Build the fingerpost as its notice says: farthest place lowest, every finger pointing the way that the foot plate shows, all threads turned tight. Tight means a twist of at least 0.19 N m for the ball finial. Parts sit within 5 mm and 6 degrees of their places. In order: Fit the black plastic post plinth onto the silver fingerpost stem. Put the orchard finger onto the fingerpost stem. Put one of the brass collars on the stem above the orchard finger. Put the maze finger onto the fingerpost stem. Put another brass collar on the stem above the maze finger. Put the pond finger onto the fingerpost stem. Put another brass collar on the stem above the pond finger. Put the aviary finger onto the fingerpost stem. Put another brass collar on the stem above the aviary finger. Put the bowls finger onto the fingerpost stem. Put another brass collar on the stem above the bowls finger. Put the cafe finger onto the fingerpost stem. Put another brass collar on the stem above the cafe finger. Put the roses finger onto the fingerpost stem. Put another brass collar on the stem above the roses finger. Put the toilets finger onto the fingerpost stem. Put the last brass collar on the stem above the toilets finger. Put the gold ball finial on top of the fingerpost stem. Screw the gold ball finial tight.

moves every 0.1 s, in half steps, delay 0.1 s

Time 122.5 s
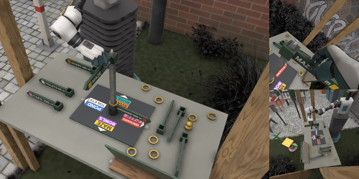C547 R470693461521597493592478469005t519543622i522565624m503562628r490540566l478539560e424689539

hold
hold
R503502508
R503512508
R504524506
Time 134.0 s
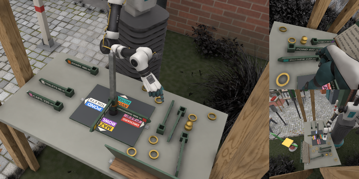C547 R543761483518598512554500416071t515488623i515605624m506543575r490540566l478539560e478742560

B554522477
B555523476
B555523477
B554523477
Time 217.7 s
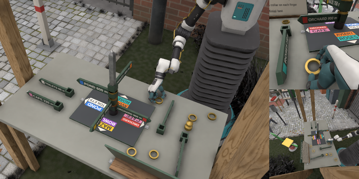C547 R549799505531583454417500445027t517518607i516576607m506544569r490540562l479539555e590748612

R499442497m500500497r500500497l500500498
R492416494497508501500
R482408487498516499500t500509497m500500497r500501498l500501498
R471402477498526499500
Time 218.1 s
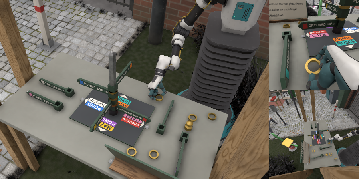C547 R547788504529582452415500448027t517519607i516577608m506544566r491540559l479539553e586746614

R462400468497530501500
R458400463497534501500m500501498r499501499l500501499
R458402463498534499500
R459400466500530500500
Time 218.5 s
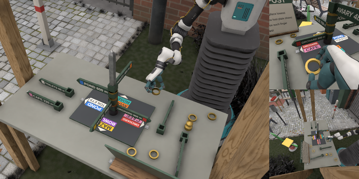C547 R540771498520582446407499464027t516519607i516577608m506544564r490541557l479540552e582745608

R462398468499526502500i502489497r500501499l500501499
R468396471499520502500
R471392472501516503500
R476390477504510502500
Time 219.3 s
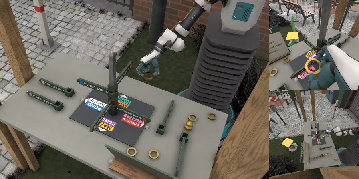C547 R526726486506583444401499487027t516519607i516577608m506545563r490542556l478542551e570735574

R481386488502498501500
R478386491502498501500
R473390491
R466390492499500502500
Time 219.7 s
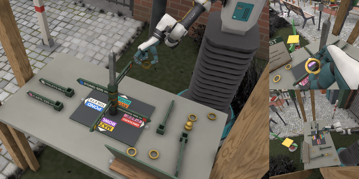C547 R521704484506584446401499486027t516519607i516577608m506545563r490542556l478542551e564723561

R456396494497502501500
R444404496497504501500
R430414496496504500500
R416430494496498500500
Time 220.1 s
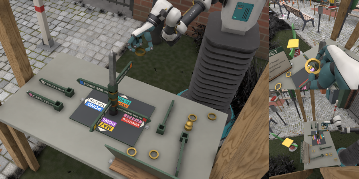C547 R510684482505583445401498488027t516519607i516577608m506545563r490542556l478542551e558707552

R405446493497494501500
R401468493500490500500
R404486490501486498500
R426504492501486498500
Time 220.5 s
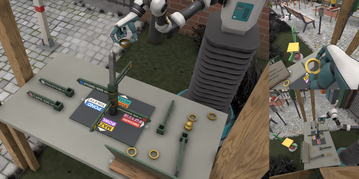C547 R491675480510583445402500482027t516519607i516577608m506545563r490542556l478542551e552692550

R449516495500490500500
R475514496
hold
R504496502
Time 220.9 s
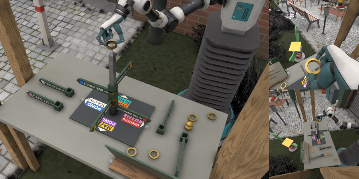C547 R481678479514583446403501476027t516519607i516577608m506545563r490542556l478542551e551687550

hold
hold
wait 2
R504496504
hold
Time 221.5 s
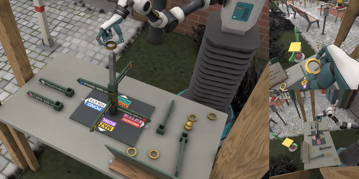C547 R481678479513583445403500477027t516519607i516577608m506545563r490542556l478542551e551688550

hold
hold
R505512503
R507528504500498500500
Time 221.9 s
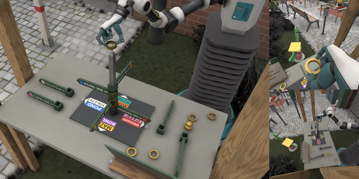C547 R481678480513583445403500477027t516519607i516577608m506545563r490542556l478542551e551689551

R507540504
R505540503
R504542502
R503542504
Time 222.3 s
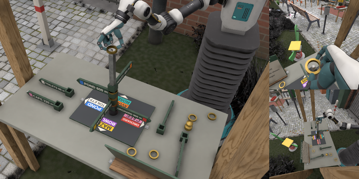C547 R482687480514583446403500476027t516519607i516577608m506545563r490542556l478542551e550696555

R503540504
R504544502
R504556502
R504568502
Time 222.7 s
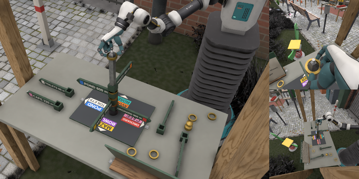C547 R482697480514583446403500476027t516519607i516577608m506545563r490542556l478542551e550702559

R504586502
R504598502
R504606502
R504602502
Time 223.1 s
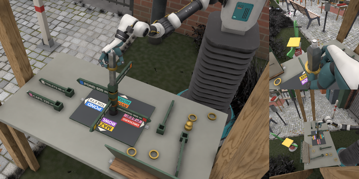C547 R482716480514583446403500476027t516519607i516577608m506545563r490542556l478542551e552711566

R504592502
R503580504
R504560502500500500500
R504542502
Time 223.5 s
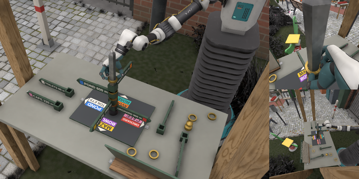C547 R482735480514583446403501476027t516519607i516577608m506545563r490542556l478542551e555717569

R502518501
hold
R504498502
hold
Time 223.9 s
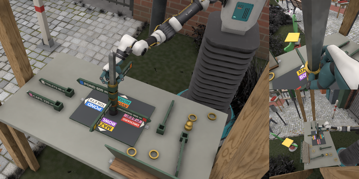C547 R482739480514583446403500476027t517519607i516577608m506545563r490542556l478542551e555718569

hold
Rt499505499i501494499
Rt499500500i500499500
Rt499498501i499502501
Rt500496503i499504504
Rt498493507i499504506m500499503r500499502l500499501
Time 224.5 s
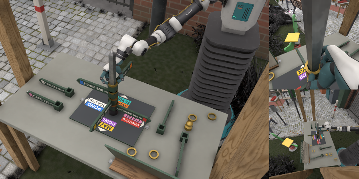C547 R482739480514583446403501476029t516517608i516578608m506545563r490542556l478542551e555718569

Rt497492507i499505506m500499506r500497503l501498505
Rt496492506r500499506l500499504
Rt500498501i500501501m500500506l501498504
R502492501m500500506r500499503l500499504
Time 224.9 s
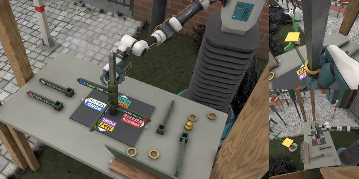C547 R482739480514583446403501476040t513509615i515584615m506544568r490540561l478540555e555718569

R504490502r500500502l501499504
R501480507t501501499r500501503
R500464518m500500502r500501503
R501444534502500501500r500500502l500500501
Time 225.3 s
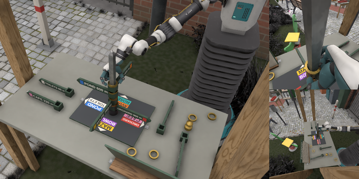C547 R482737480514583446403501476038t515510614i515583615m506544574r490540564l479539559e554718570

R509432554504496502500
R529430568508492502500
R552442575513484504500
R573464563517476506500
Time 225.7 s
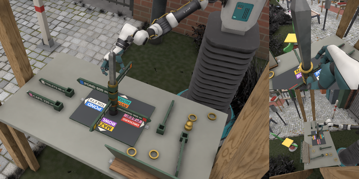C547 R485725491514585449404500473038t515510614i515583615m506543575r490540566l479539559e547714587

R588488539517468506500
R589508511515464505500
R578522487513462504500
R564528474512460504500
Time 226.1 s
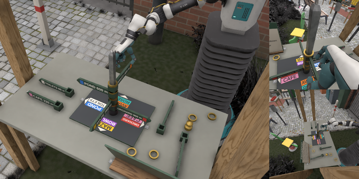C547 R501724498519591463412499453038t515510614i515583615m506543575r490540566l479539559e544711598

R554526469511460505500
R546522471510462507500
R537518476509462509500
R531518478509462509500
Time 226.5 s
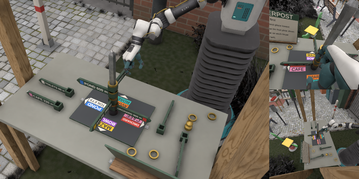C547 R511730493524594476428500431038t515510614i515583615m506543575r490540566l479539559e549718589

R531520478508462511500
R534524472508462511500
R538530470505462512500
R543536463504464509500
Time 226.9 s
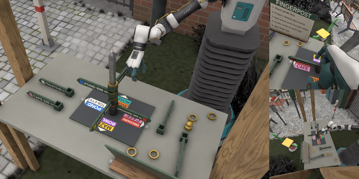C547 R517735488522597488449501414038t515510614i515583615m506543575r490540566l479539559e554722579

R546540461503466508500
R544538462501470507500
R538534470501476507500
R528522480500484504500
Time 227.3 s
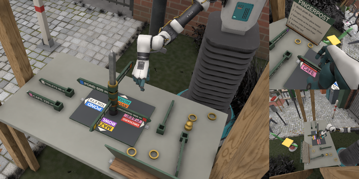C547 R526744480519598494470500405038t515510614i515583615m506543575r490540566l479539559e562726570

hold
R505498498
R502496501500500500500
R502496501
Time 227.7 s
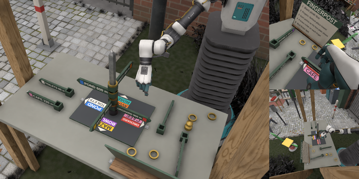C547 R528746478518598495475500403038t515510614i515583615m506543575r490540566l479539559e563727568

hold
Rt500498503i500503504m500500504
Rt503491508i503510509m499505522
Rt500484509i505517509m498527542
Rt499482506i505515505m500552544
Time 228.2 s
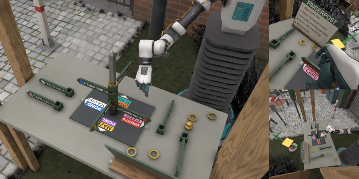C547 R528746478518598495475500403056t517501621i517595624m505549599r490540566l479539559e563727568

Rt498487502i506510501m501555527
Rt501494500
Rt500498500i503502500m501517500
Rt500499500i501501500
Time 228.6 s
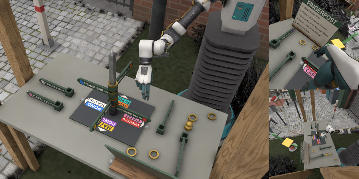C547 R528746478518598495475500403096t516489623i523605624m506602626r490540566l479539559e563727568

hold
B500499502
B501495510
B502489523
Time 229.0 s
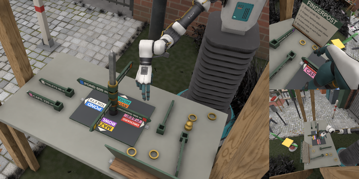C547 R529746477518598496476500403096t515488623i524606624m506606626r490540566l479539559e563727567

B503482535
B504476546
B505472556
B507468564
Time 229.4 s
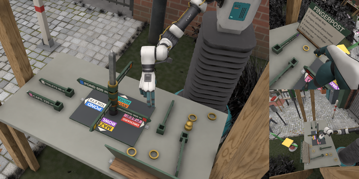C547 R534746462519598498489500401096t515488623i524606624m506606626r490540566l479539559e557727555

B508465571
B508463575
B508462577
B508462577
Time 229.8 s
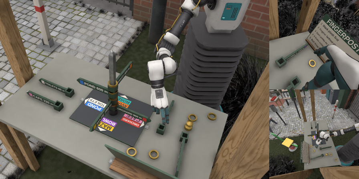C547 R550746437519598502511500401096t515488623i524606624m506606626r490540566l479539559e551727533

B508464574
B508465571
B507468564
B505472555
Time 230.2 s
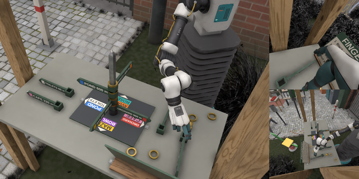C547 R569747417518598506532500405096t515488623i524606624m506606626r490540566l479539559e550727512

B504477546
B503483534
B502490522
hold
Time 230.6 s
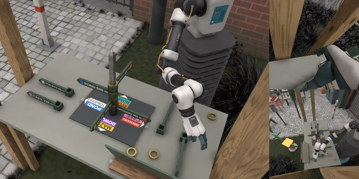C547 R581747409517598508542500409096t515488623i524606624m506606626r490540566l479539559e551727501

hold
hold
hold
hold
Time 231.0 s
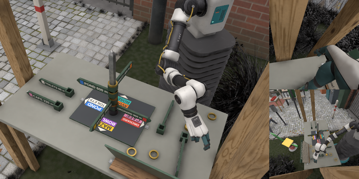C547 R582746409517598508542500409096t515488623i524606624m506606626r490540566l479539559e551727501

hold
hold
hold
hold
